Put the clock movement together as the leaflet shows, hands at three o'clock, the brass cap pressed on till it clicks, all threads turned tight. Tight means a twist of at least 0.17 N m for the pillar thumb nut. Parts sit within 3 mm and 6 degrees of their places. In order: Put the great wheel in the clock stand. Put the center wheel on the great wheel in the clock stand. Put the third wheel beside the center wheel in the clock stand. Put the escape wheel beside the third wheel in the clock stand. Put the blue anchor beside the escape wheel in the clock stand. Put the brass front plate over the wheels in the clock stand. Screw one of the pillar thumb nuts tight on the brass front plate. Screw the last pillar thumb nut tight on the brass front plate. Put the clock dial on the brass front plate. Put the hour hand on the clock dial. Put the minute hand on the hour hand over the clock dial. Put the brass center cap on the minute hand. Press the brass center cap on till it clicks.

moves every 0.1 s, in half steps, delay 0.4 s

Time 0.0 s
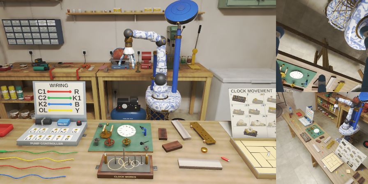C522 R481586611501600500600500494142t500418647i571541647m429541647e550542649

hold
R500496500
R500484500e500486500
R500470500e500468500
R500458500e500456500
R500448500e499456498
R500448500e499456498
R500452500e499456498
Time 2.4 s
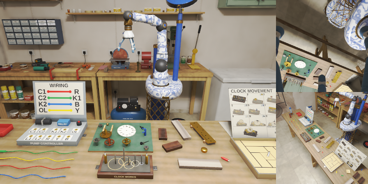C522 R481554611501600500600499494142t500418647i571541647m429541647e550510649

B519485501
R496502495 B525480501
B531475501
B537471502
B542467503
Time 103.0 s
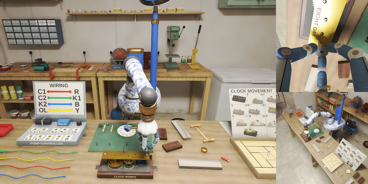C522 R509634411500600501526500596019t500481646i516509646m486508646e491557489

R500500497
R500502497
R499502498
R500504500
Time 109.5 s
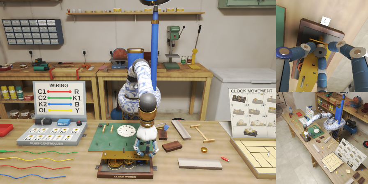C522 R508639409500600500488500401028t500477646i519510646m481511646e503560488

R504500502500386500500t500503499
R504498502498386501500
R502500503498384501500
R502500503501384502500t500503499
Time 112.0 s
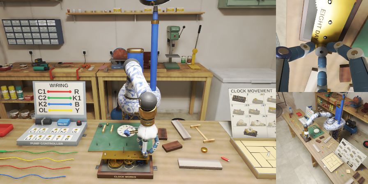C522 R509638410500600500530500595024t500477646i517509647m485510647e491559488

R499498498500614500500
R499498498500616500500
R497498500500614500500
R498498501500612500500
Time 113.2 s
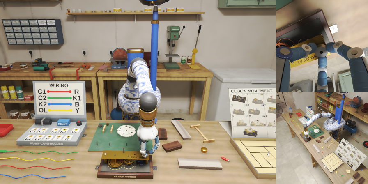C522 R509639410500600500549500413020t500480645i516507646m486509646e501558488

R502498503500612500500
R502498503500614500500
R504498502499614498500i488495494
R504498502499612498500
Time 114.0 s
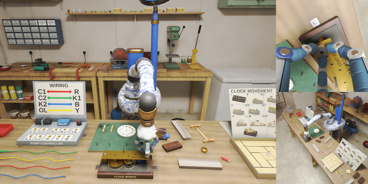C522 R508639410500600500409500459020t500481645i516508646m486510646e508558490

R506498501500610500500t500503499
R506500501500596500500i488495495
R506498501500576500500
R506498501500544500500
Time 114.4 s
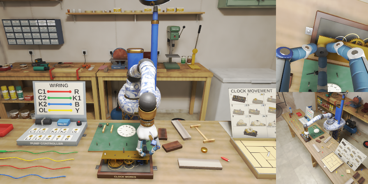C522 R508639410500600500412500548020t500481645i516508646m486510646e512560490

R504500499500516500500t500504498i487495494
hold
hold
Rt500503499i490496495m507495496
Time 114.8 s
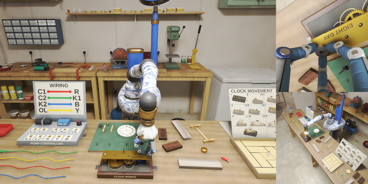C522 R509639410500600500458500591020t500481645i516508647m487510646e514561490

R503498500500496500500t500501500i497499499m502498499
R503498500500486500500t500499500i501500500m499500500
R503500500500472500500t500499500i501501500m499500500
R503500500500446500500t500498500i501500500m499501500
R501500502500424500500
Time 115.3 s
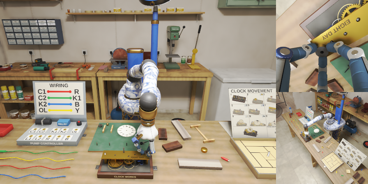C522 R509639410499600500461500592020t500481645i516508647m487510646e514561490

R500500500500404500500t500501500i500499499
R500500500500392500500
R500500500500386500500
R498500501500384500500
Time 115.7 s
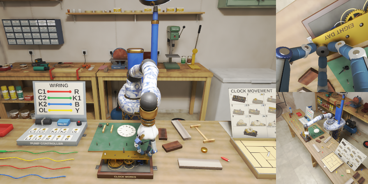C522 R509638410499600500443500582024t500480645i519510647m485510646e514560490

R497498500500384500500i499498499
R499498498501386502500
R499498498501384502500i498498500
R500500500500384500500i499500500
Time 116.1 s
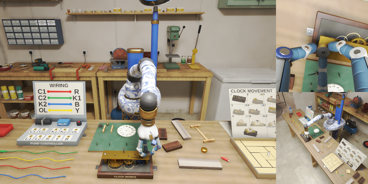C522 R509639410500600499402500521025t500480645i519510647m484511646e511559490

R498500501500386500500m501499499
R500500500500386500500i500501500
R500500500501386502500
R499500498501386502500
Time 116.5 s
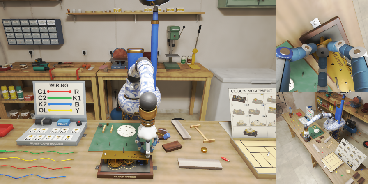C522 R509639410500600500425500433024t500481645i519509647m484511646e506558490

R500500500500386500500m502500499
R500500500500384500500m502500499
R500498500500384500500
R500500500501386502500m502500499
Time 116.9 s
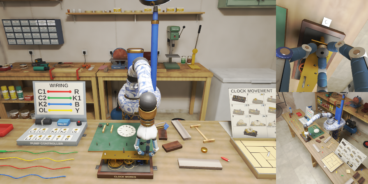C522 R509639410500600500489500401024t500481645i518509647m483511646e503558489

R502500499501386502500e493506498
R500500500500386500500m502500500
R501498502500384500500m502500500
R501498502500384500500
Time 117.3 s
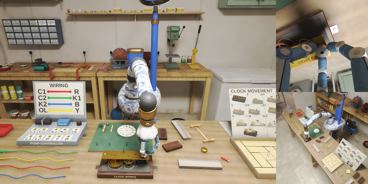C522 R509639410500600500566500425024t500480645i518510647m484511646e499558489

R500500500500384500500
R500500500500386500500
R498500501500384500500t500501499
R500500503498388501500
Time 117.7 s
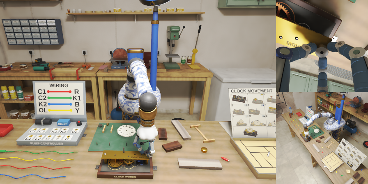C522 R509638410500600500600500509024t500480645i518510647m484511646e496559488

R500500503498404501500
R501498502500422500500t500501500m501500500
R500500500500456500500
R500500500500484500500
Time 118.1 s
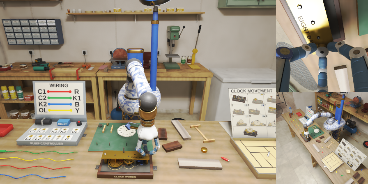C522 R509639410500600500561500579024t500480645i518510647m485511646e493559488

hold
R500500500500500500500
Rt500502499m500499499
Rt500498501i497499500m498499501
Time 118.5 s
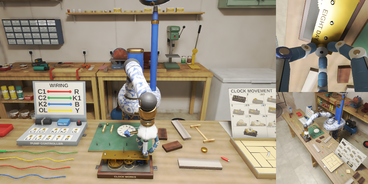C522 R509639410500600500520500598024t500480645i518510647m485511646e491559488

Rt500497501i495498500
Rm498499501
Rt500501500i497499499m501498499
R500500500t500505499i494497496m506496497
Rt500508497i490495494m510494495
Rt500506498i491495495m508495496
Rt500503499i493497497m506496498
Rm506496497
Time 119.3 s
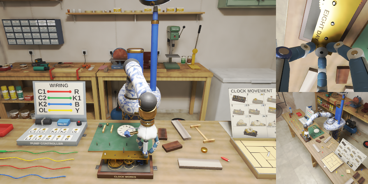C522 R509639410500600500519500598023t500479646i516509647m483510646e491559488

hold
R499498498500504500500
R499498498500516500500
R500500500500534500500i493496496
R502500499500560500500t500504498i491496496m508495496
R499498498500584500500t500505497i490495495
R499498498500602500500t500504498i491496496m507495496
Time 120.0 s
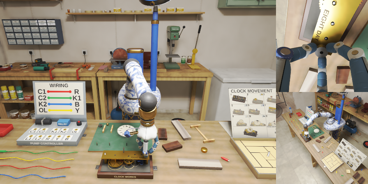C522 R509639410500600500521500598021t500480646i516509646m485510646e491559488

R499498498500610500500t500505498i490495495m508494496
R499498498500612500500m508493495
R499498498500612500500
R499498498500614500500i489495495
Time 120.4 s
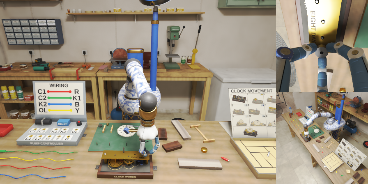C522 R509639410500600500556500583021t500481645i516508646m485510646e493559488

R497498500500614500500m508494496
R497498500500616500500
R497498500499614498500
R498498501499614498500
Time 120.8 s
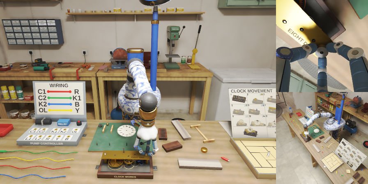C522 R509639410500600500599500517020t500481645i516508646m485509645e496559488

R498498501500614500500
R498498501500612500500
R498498501500612500500
R498498501500614500500
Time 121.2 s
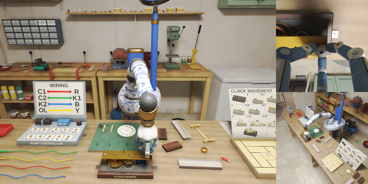C522 R509639410500600500572500431020t500481645i516508646m485509645e500558489

R500500503500614500500
R500498503499614498500
R500498503499614498500
R500498503500614500500
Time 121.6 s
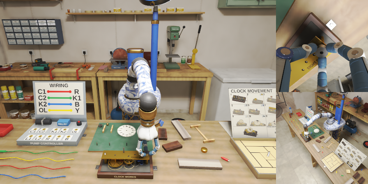C522 R509639410500600500510500400020t500481645i515508646m485509646e503558489

R502500503502612499500
R502500503499612498500
R502498503499614498500
R502498503500614500500i489496495
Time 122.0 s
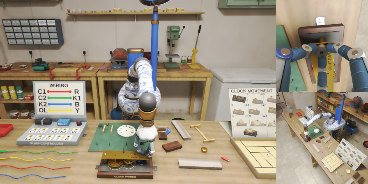C522 R509639410500600500433500426020t500481645i515509646m485509646e506558489

R504500502502614499500
R504500502500612500500
R504500502500612500500i489495495
R504500502500598500500e521510501
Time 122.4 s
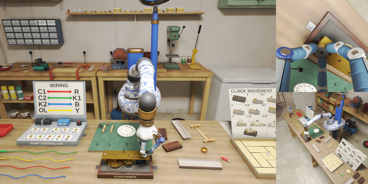C522 R508639410500600499400500498020t500481645i516509646m485509646e509558490

R504500502499576498500
R504500502500544500500
hold
R503500500502502499500
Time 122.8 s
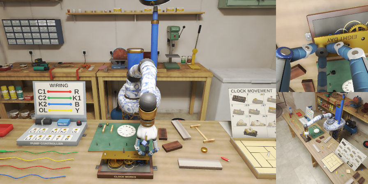C522 R508639410500600500430500572020t500481645i515509646m485509646e512560490

hold
hold
Rt500504498i492496496m506496497
R503500500500496500500t500501500i497499499m502499499
